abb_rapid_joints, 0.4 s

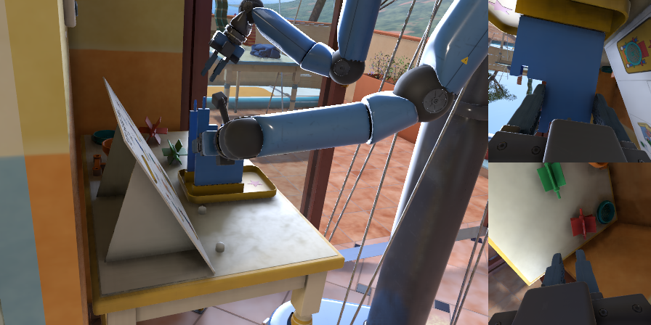R joints 49 -5 122 17 -92 -122, 389 -472 233, 49 -11 -86, 84 -19 50, 20. L joints -19 15 63 68 -69 85, 477 -129 137, -4 -91 -42, 100 -4 0, 69. Torso joints 815. Base. Camera 757 700 471, -37 -84 -39, -93 36 9
T_ROB_R: MoveAbsJ [49.2,-5.0,122.1,17.3,-91.8,-121.7], vmax, fine, tool0;
T_ROB_R: g_MoveTo 19.7;
T_ROB_L: MoveAbsJ [-19.4,14.7,62.7,67.9,-69.3,85.4], vmax, fine, tool0;
T_ROB_L: g_MoveTo 68.9;
Set_torso [814.9];
Set_base [0.0,0.0,0.0];

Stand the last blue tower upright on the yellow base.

T_ROB_L: MoveAbsJ [-19.4,15.3,59.8,68.7,-68.5,83.2], vmax, fine, tool0;
T_ROB_L: g_MoveTo 58.0;
Set_base [0.1,0.1,0.0];
